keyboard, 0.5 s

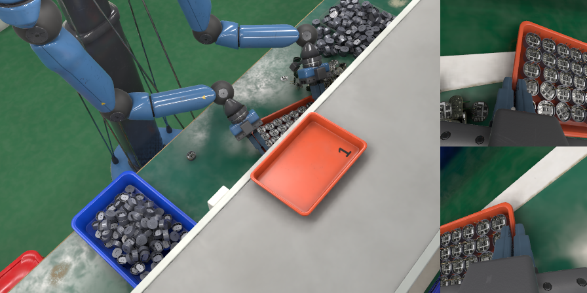R 0 1300 853, 53 66 -53, -84 33 -42, 7. L 197 1300 1025, 18 70 -69, -88 -21 -44, 7. Camera 1330, -9 83 56, 99 11 0

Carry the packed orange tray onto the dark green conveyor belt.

R> d3 r20 s5 x7 L> d3 r20 s4 x7
